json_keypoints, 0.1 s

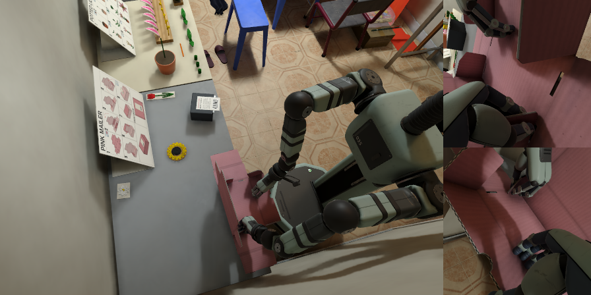R 444 -1 13, 2 10 -100, 94 33 5, 57, tips 14 5 104, 17 73 105, 3 76 104, -10 70 102. L 571 134 22, 36 15 -92, -2 99 15, 0, tips 14 -32 104, 19 -43 106, 4 -42 104, -11 -39 101. Base. Camera 742 226 1161, -14 -39 -91, -97 24 4
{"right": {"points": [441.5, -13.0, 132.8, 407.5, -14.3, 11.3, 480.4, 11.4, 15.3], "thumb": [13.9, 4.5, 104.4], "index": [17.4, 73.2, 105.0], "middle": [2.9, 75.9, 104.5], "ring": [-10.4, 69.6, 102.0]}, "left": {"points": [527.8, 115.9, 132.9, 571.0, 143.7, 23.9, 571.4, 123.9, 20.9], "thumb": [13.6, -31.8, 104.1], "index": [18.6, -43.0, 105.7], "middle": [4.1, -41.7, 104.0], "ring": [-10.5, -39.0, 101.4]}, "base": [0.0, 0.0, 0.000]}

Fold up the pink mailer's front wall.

{"right": {"points": [463.6, -9.1, 131.1, 415.2, -13.1, 16.9, 473.8, 8.7, 8.7], "thumb": [12.8, 12.8, 104.4], "index": [17.5, 69.7, 105.3], "middle": [3.0, 73.9, 105.1], "ring": [-10.4, 68.4, 102.1]}, "left": {"points": [528.3, 115.7, 130.8, 570.9, 143.3, 21.6, 571.3, 123.6, 18.5], "thumb": [13.4, -49.0, 97.1], "index": [16.3, -29.7, 99.7], "middle": [3.3, -39.9, 102.9], "ring": [-10.2, -37.7, 100.7]}}
